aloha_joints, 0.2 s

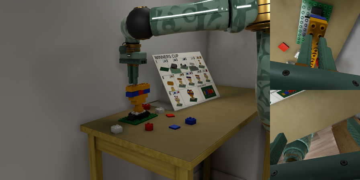R joints 120 46 -92 69 -134 140 151, 543 -361 1188, 0 0 -100, 0 -100 0, 110. L joints 91 44 -85 79 120 -109 -4, 563 295 972, 0 1 -100, 97 26 1, 12. Torso joints 330. Base. Camera -269 876 1134, 80 -57 -19, -58 -81 -2
[1.584, 0.765, -1.479, 1.384, 2.095, -1.907, -0.077, 0.11, 2.091, 0.808, -1.606, 1.211, -2.338, 2.441, 2.628, 1.00, 0.330, 0.000, 0.000, 0.000]

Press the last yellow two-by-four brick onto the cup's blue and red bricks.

[1.574, 0.766, -1.477, 1.384, 2.084, -1.897, -0.083, 0.11, 2.091, 0.808, -1.606, 1.211, -2.338, 2.441, 2.629, 1.00, 0.330, 0.000, 0.000, 0.000]
